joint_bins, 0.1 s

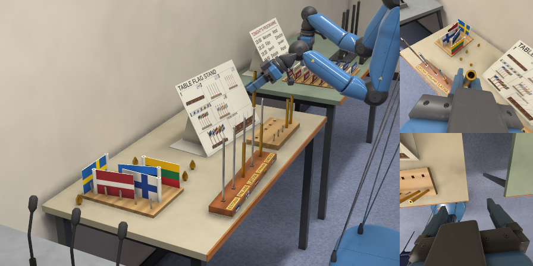R joints 20 21 95 0 -115 -20, 519 -373 1033, 0 0 -100, 0 -100 0, 94. L joints 10 0 123 -15 -73 16, 554 358 1126, 69 38 -61, 48 -88 0, 17. Torso joints 817. Base. Camera -108 2367 1865, 36 -84 -40, -92 -39 -1

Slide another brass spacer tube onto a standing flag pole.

128 128 128 128 128 128 255 128 127 127 128 130 129 0 128 128 128 128
